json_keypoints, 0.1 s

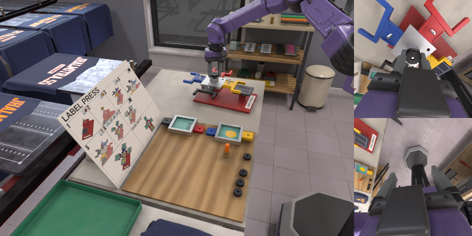R 359 11 389, 0 0 -100, 0 -100 0, 94. L 575 420 127, 0 0 -100, -31 -95 0, 36. Base. Camera -416 963 693, 76 -27 -59, -35 -93 -4
{"right": {"points": [358.8, 11.2, 509.2, 358.6, 68.3, 389.2, 358.6, -45.7, 389.1]}, "left": {"points": [575.0, 419.5, 247.1, 566.7, 393.2, 126.9, 584.0, 446.8, 127.2]}, "base": [0.0, 0.0, 0.000]}

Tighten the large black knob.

{"right": {"points": [358.7, 11.2, 509.4, 358.5, 68.3, 389.4, 358.5, -45.7, 389.3]}, "left": {"points": [574.8, 420.6, 246.9, 553.8, 405.6, 127.0, 594.8, 436.0, 126.9]}, "base": [-0.2, 0.0, 0.000]}
